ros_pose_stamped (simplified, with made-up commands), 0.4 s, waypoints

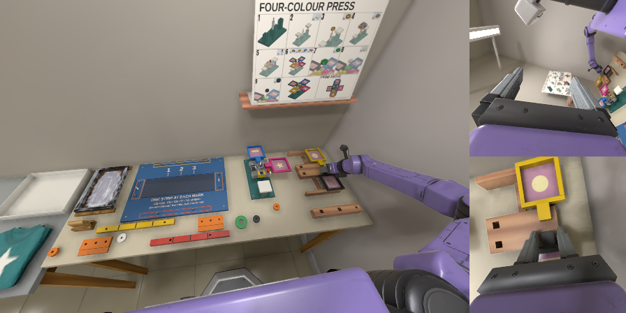R 543 -560 870, 51 -1 -86, -3 -100 0, 37. L 215 252 1434, 14 -97 20, 0 -20 -98, 94. Base. Head -8 49. Camera 127 -12 1538, 65 -10 -75, -15 -99 0
right_pose: {position: {x: 0.5432, y: -0.5601, z: 0.8696}, orientation: {x: 0.964, y: -0.015, z: 0.266, w: 0.002}}
right_gripper: {position: 0.0368}
left_pose: {position: {x: 0.2150, y: 0.2523, z: 1.4337}, orientation: {x: -0.056, y: 0.630, z: -0.773, w: 0.044}}
left_gripper: {position: 0.0940}
base: {forward: 0.0000, left: 0.0000, turn_left: 0.000}
head: {pan: -0.146, tilt: 0.854}

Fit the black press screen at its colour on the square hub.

right_pose: {position: {x: 0.5431, y: -0.5599, z: 0.8692}, orientation: {x: 0.964, y: -0.014, z: 0.266, w: 0.006}}
right_gripper: {position: 0.0000}
left_pose: {position: {x: 0.2146, y: 0.2525, z: 1.4337}, orientation: {x: -0.056, y: 0.630, z: -0.773, w: 0.044}}
